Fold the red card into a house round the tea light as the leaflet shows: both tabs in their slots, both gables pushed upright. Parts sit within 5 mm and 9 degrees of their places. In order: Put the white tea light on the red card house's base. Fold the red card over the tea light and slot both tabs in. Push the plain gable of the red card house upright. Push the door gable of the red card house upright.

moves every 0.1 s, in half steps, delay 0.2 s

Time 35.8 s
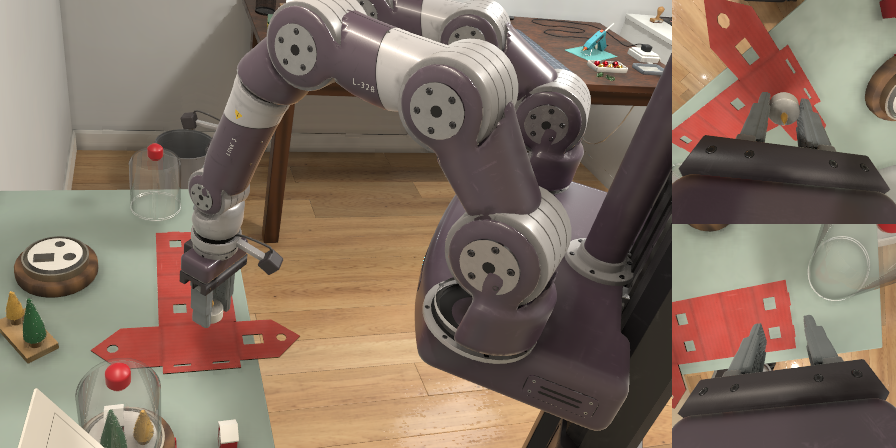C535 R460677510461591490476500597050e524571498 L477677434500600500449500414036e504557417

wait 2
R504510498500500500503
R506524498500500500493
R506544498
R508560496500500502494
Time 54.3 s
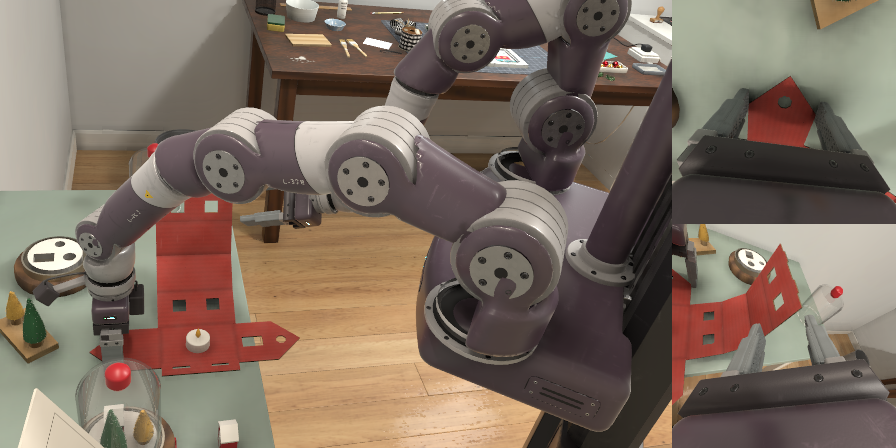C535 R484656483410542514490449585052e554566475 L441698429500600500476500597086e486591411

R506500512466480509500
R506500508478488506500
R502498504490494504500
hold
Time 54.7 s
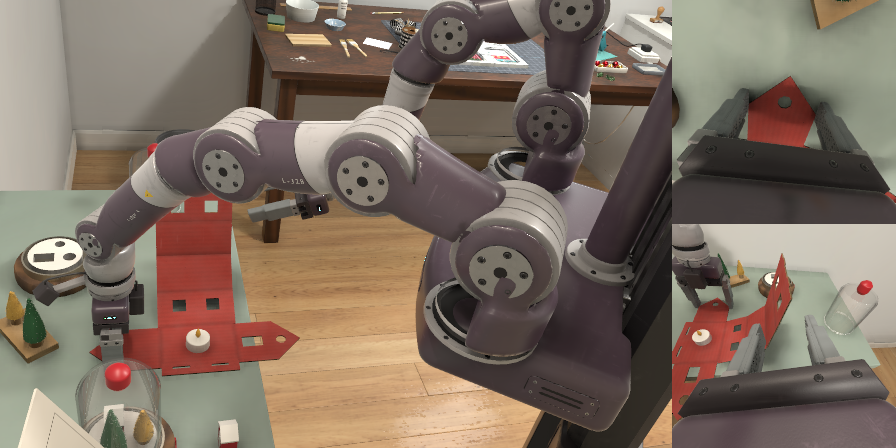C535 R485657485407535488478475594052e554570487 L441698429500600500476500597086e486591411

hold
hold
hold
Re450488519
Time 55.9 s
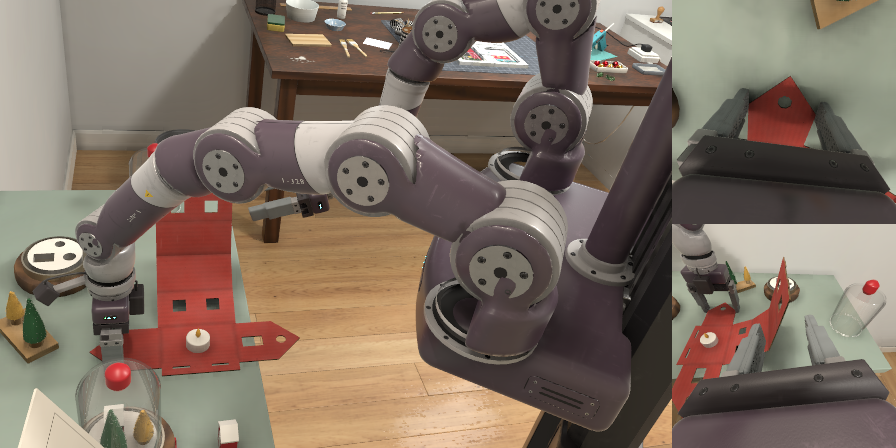C535 R484658485407534486477477595052e550571488 L441698429500600500476500597086e486591411

R458514477
R467504471504500502500
R485490462508498506500
R501478454514498510495
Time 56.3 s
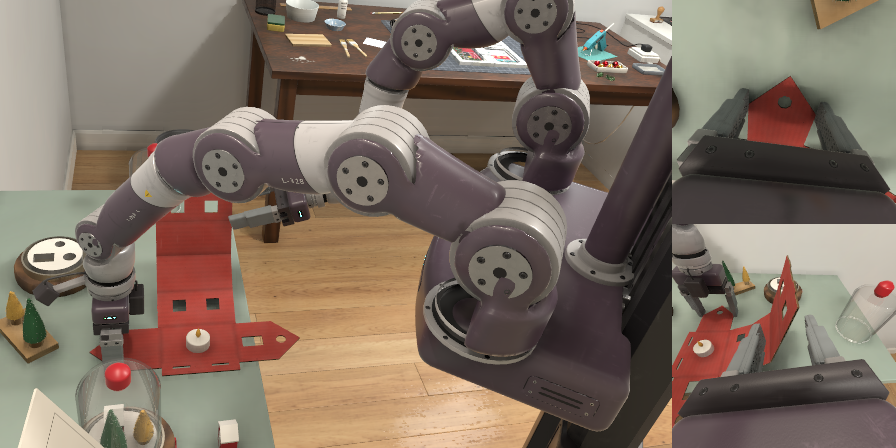C535 R475661481407533486478477595052e543575484 L441698429500600500476500597086e486591411

R511472444520498514500
R515474438526494521472
R517480440534492525500e495518454
R515488444537492527488e483526456
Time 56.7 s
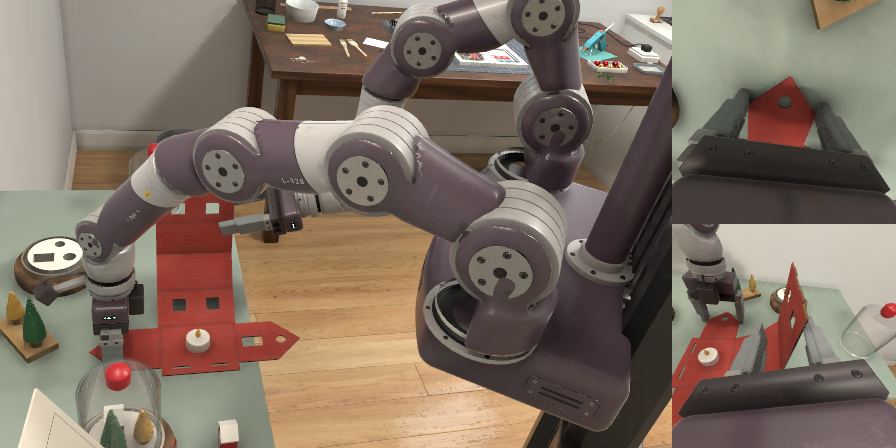C535 R475657470404527488478463590033e543574474 L441698429500600500476500597086e486591411

R515494448539490527500e483534464
R515498452541486527500
R515500454541484529500
R515504456539482527500
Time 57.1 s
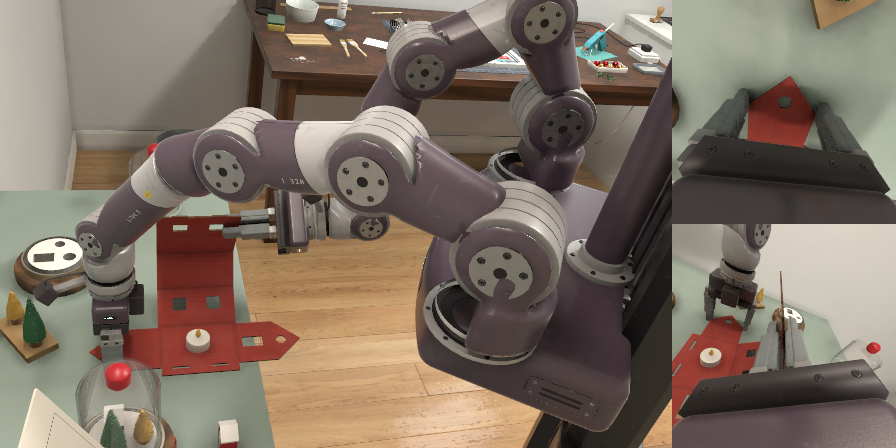C535 R477655459402513487482435574010e541580466 L441698429500600500476500597086e486591411

R515510456538480525500
R513512458538478525500
R513514460540474523500
R513516462540472521500
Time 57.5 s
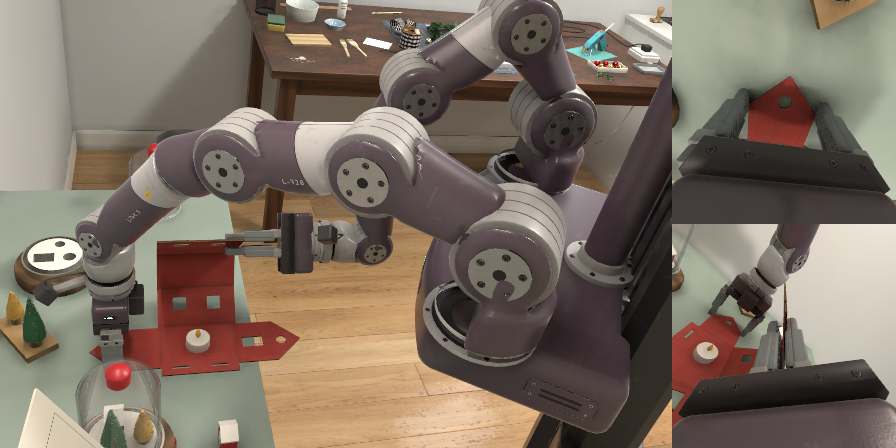C535 R480656449403499475488413548010e540589464 L441698429500600500476500597086e486591411

R513518464538472519500
R513520466538470515500
R513522470538468513500
R511524472538468511500
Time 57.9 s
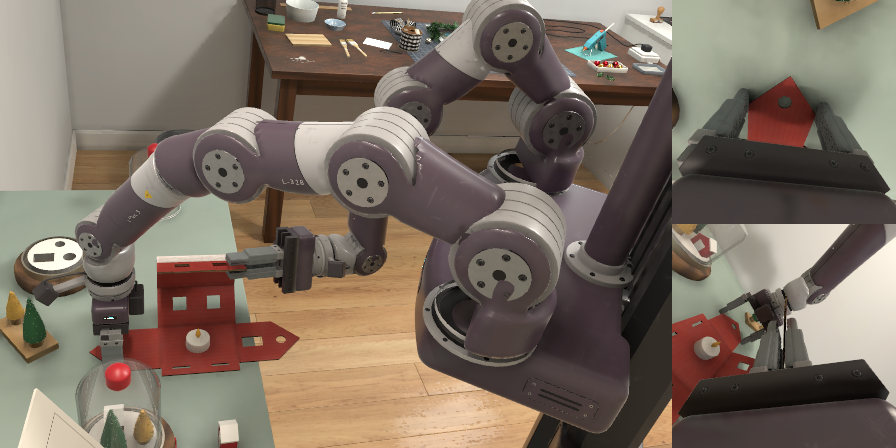C535 R482660440411496455495402519011e539595467 L441698429500600500476500597086e486591411

R511524474540468509500
R510526476540466505500
R508526478538468503500
R508524482534470501500
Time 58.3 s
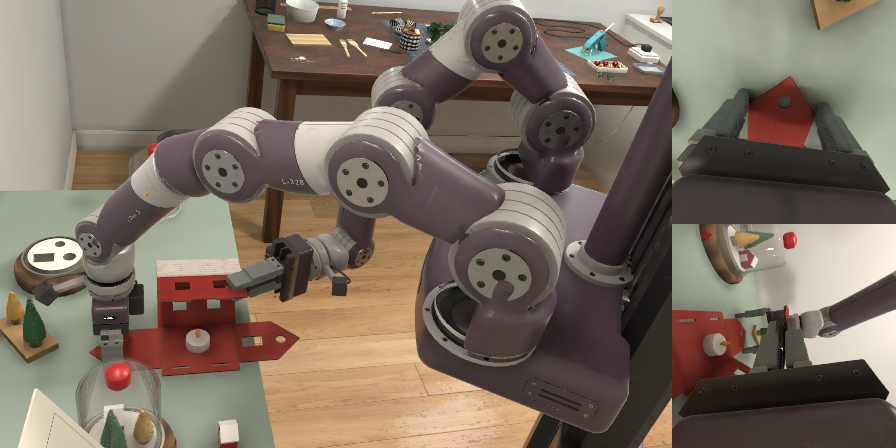C535 R484665434424505435502401489011e538594472 L441698429500600500476500597086e486591411

R506518488526476501500
R504512494518486500494
R504506498510492498494
hold
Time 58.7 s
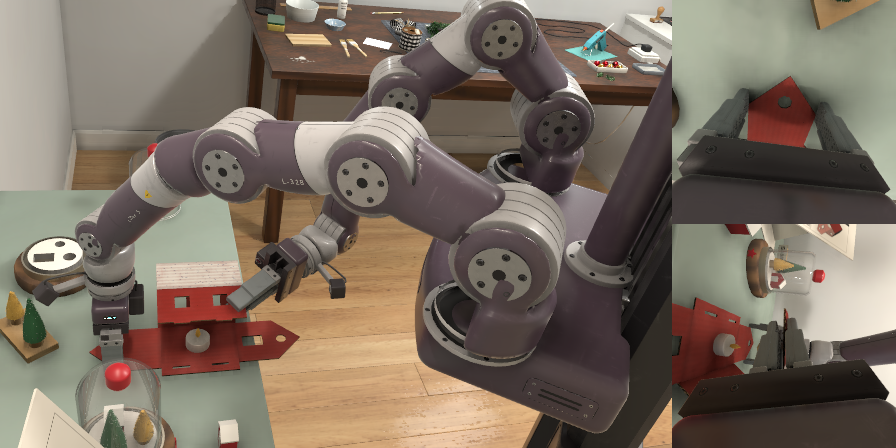C535 R485670430438520424508405469011e537592474 L441698429500600500476500597086e486591411

hold
R502498500500500500500
hold
hold
hold
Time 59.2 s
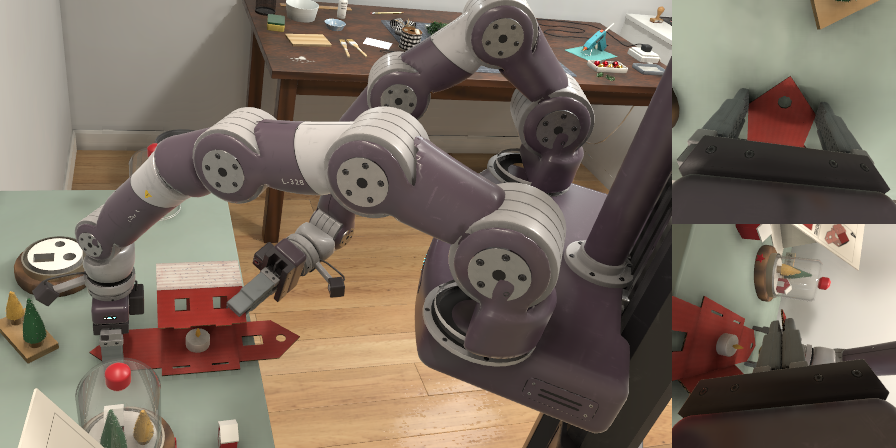C535 R486671430439522424508406467006e537591474 L441698429500600500476500597086e486591411

hold
hold
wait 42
R502502498506500502500
R502506496510500502500
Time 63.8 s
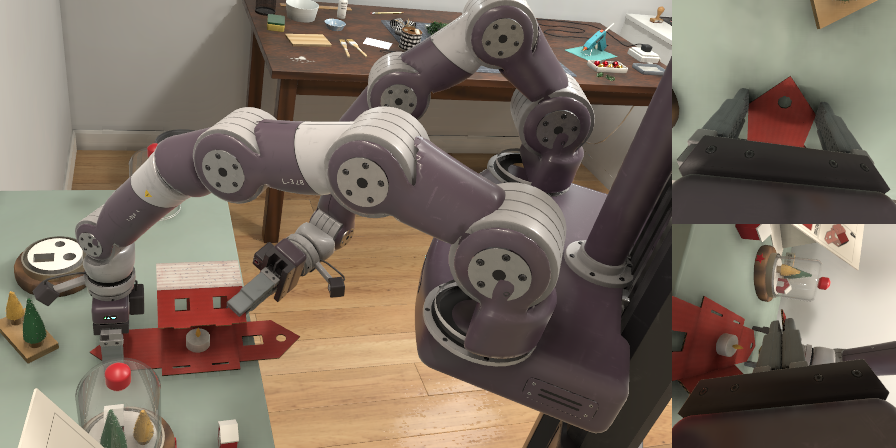C535 R486671430439522424508406467006e537591474 L441698429500600500476500597086e486591411

R502512496518500504500
R504516494526500507500
R504520492532500507500
R504524492534500509500
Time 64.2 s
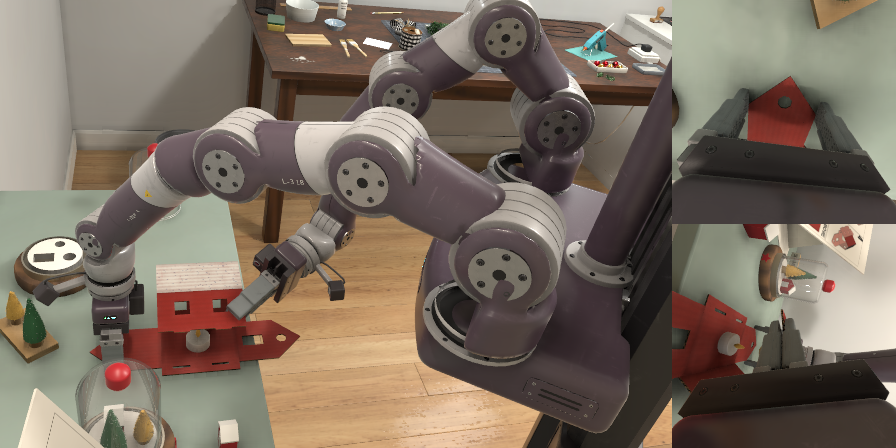C535 R486673430439528426510410457006e537589471 L441698429500600500476500597086e486591411

R504524492536500509500e515486474
R506524492536500509500e517486472
R504522492536500509500e515488470
R504522494536500507500e509490468
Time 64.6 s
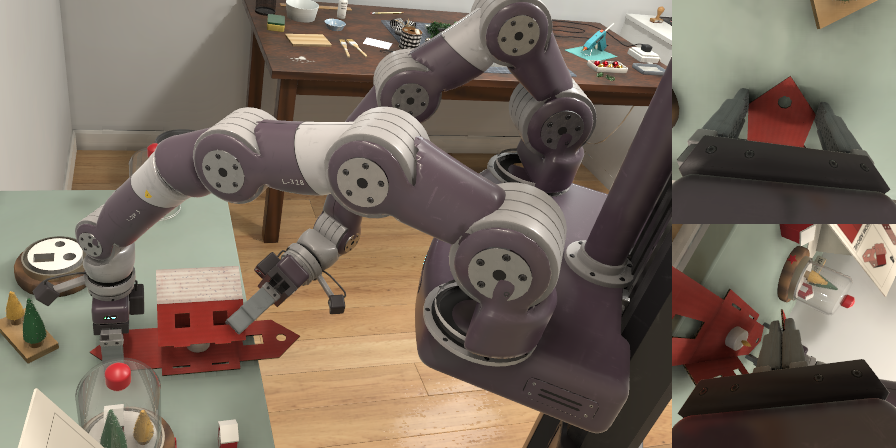C535 R486678428437542435516425436006e540587466 L441698429500600500476500597086e486591411

R504520496536500507500e501488468 Le500508500
R502520498536500509500e503490468
R502520500536500509500
R502518502538500509500
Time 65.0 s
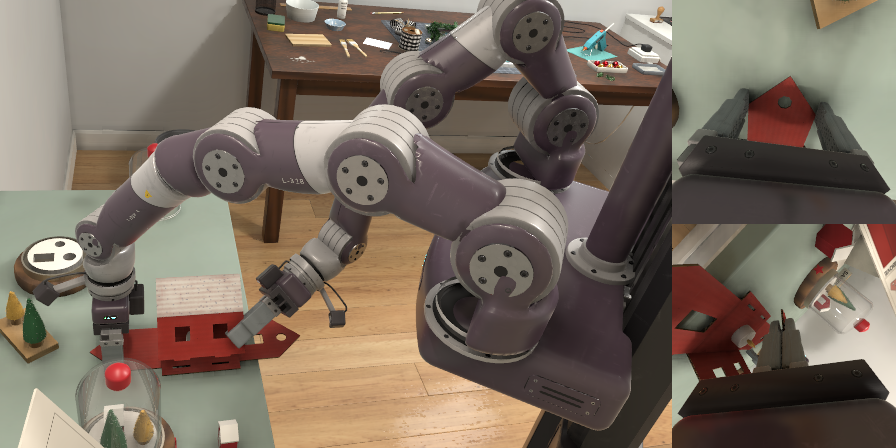C535 R486683426434553448520445419006e541585459 L441698429500600500476500597086e487591411

R502516504538502509500
R502516504536502509500
R502514502532500507500
R502512502530500507500
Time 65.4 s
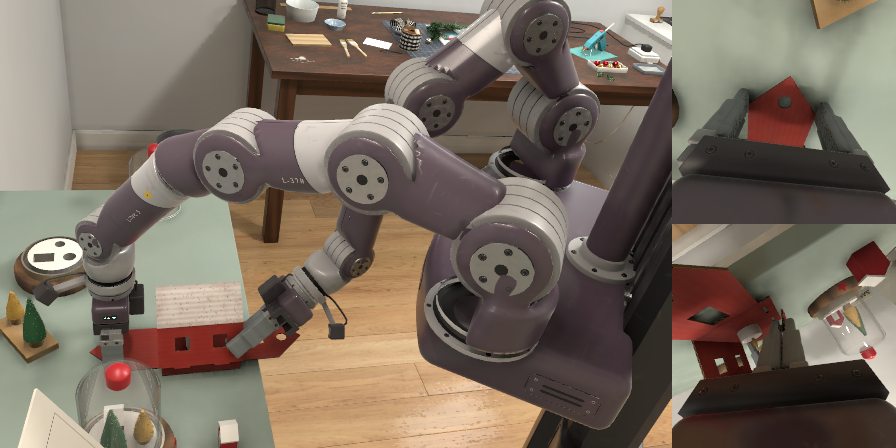C535 R486688427430561463523470407006e543586452 L441698429500600500476500597086e487591411

R502508504522502504500
R502504502514502502500
hold
hold
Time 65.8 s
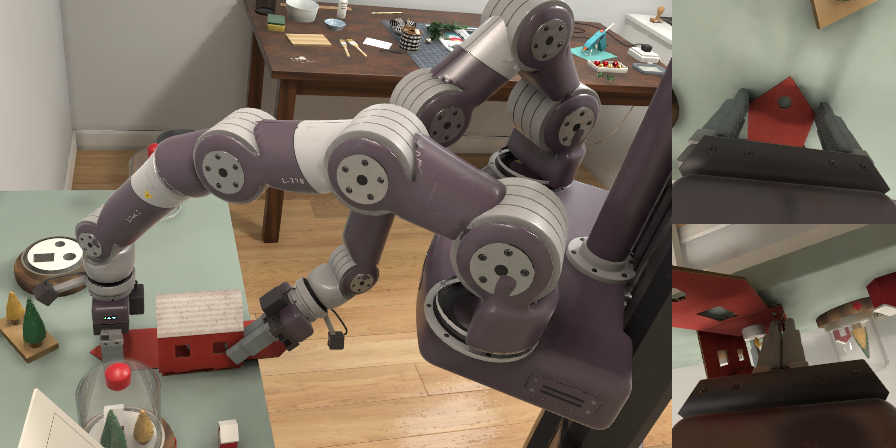C535 R486690427427564475523489403006e545587448 L441698429500600500476500597086e487591411

hold
hold
hold
R504498502
hold
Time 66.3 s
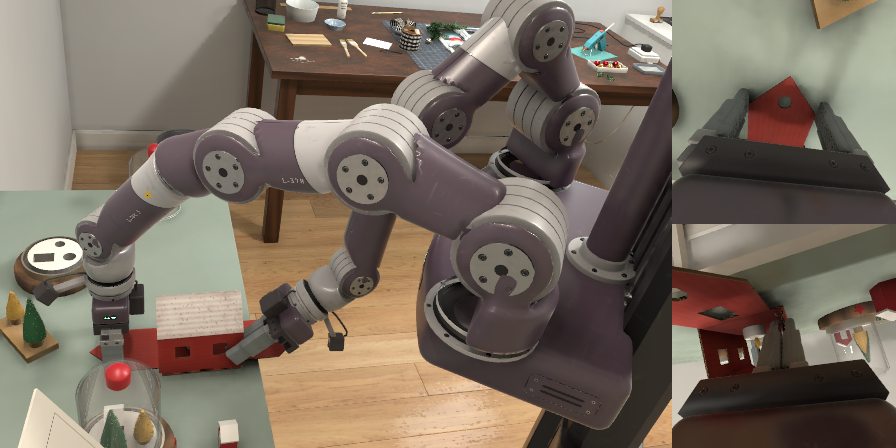C535 R486691427427564476523491403006e545586448 L441698429500600500476500597086e487591411

hold
hold
R502498502506500502500
R502498502512500502500
R504498500516500504500
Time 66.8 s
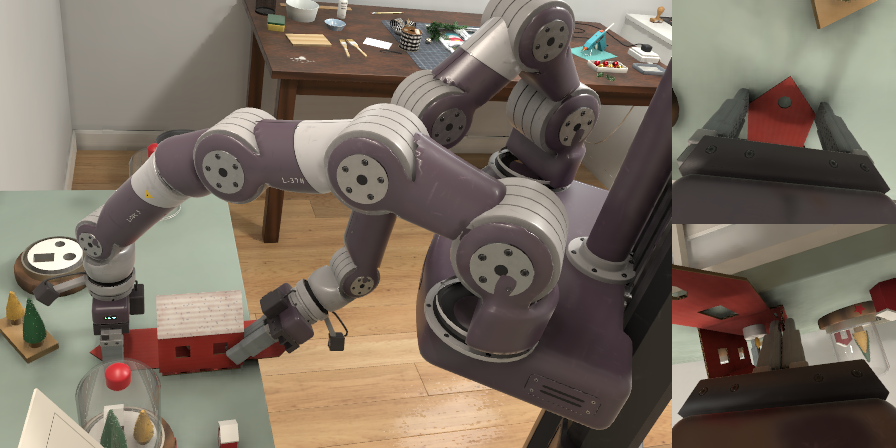C535 R486691427427564477523491403006e545586447 L441698429500600500476500597086e487591411

R504500500520500506500
R504502500518500504500
R502502502510500502500
R502502502
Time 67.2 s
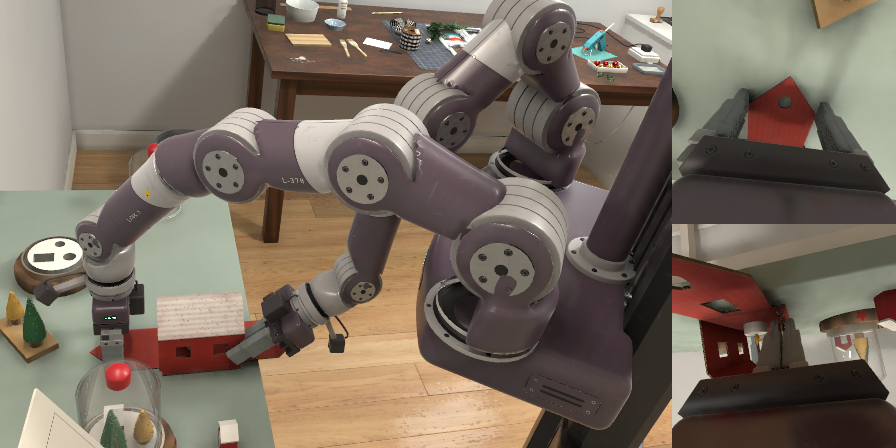C535 R486691427425564484524504403006e546587444 L441698429500600500476500597086e487591411

R502502500502502500500
hold
hold
hold
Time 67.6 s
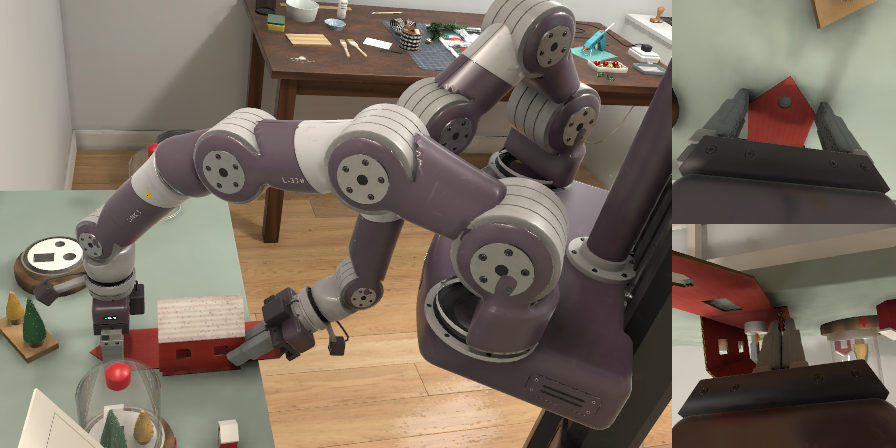C535 R487691427424564486523507403006e546587443 L441698429500600500476500597086e487591411

R502502502
hold
hold
hold
